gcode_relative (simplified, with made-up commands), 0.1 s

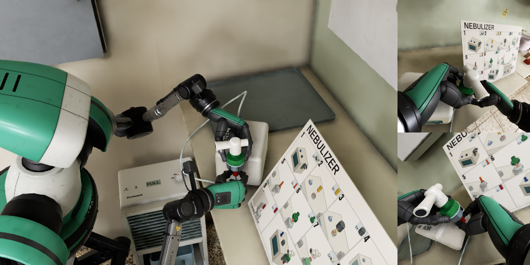R 490 159 89, 14 93 -34, 99 -15 -1, 1, tips 16 36 124, 16 59 125, 7 45 63, -10 42 56, -22 41 51. L 491 169 143, 5 -72 -69, -100 -7 0, 24, tips 16 -19 124, 16 -73 125, 7 -45 63, -10 -44 56, -22 -42 51. Base. Camera 487 -606 867, -9 77 -64, 100 6 -7

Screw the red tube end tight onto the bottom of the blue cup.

T1 G91 G1 X0.5 Y-0.2 Z0.0 A-0.1 B0.5 C3.9 S0.0
T1 M100 (ring) -0.8 1.5 -1.4
T2 G91 G1 X0.0 Y0.0 Z0.0 A0.0 B0.0 C0.0 S8.9
